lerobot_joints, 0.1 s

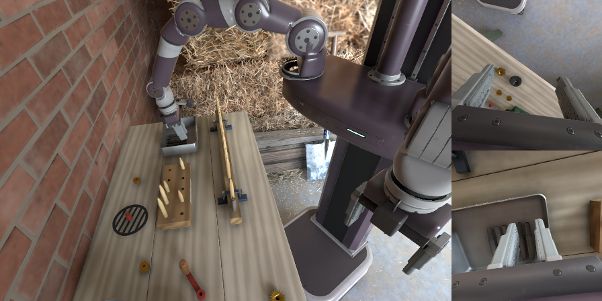R joints 43 66 14 69 -4 42 -12, 371 -493 78, -18 9 -98, 46 89 0, 27. L joints 12 -1 35 120 0 26 -12, 322 245 275, 0 0 -100, 0 100 0, 94. Torso joints 811. Base. Camera 624 290 684, -37 -65 -67, -83 56 -9
{"right_j1.pos": 42.9, "right_j2.pos": 65.8, "right_j3.pos": 14.0, "right_j4.pos": 69.4, "right_j5.pos": -4.4, "right_j6.pos": 41.9, "right_j7.pos": -11.9, "right_grip.pos": 28, "left_j1.pos": 12.3, "left_j2.pos": -1.0, "left_j3.pos": 35.0, "left_j4.pos": 119.5, "left_j5.pos": 0.0, "left_j6.pos": 26.4, "left_j7.pos": -12.3, "left_grip.pos": 100, "t1.pos": 811.0, "forward.pos": 0.0, "left.pos": 0.0, "turn_left.pos": 0.0}

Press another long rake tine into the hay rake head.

{"right_j1.pos": 40.2, "right_j2.pos": 60.7, "right_j3.pos": 15.5, "right_j4.pos": 74.0, "right_j5.pos": -3.6, "right_j6.pos": 39.6, "right_j7.pos": -9.8, "right_grip.pos": 29, "left_j1.pos": 12.5, "left_j2.pos": -0.9, "left_j3.pos": 35.0, "left_j4.pos": 119.5, "left_j5.pos": 0.0, "left_j6.pos": 26.4, "left_j7.pos": -12.5, "left_grip.pos": 100, "t1.pos": 811.1, "forward.pos": 0.1, "left.pos": 0.0, "turn_left.pos": 0.0}
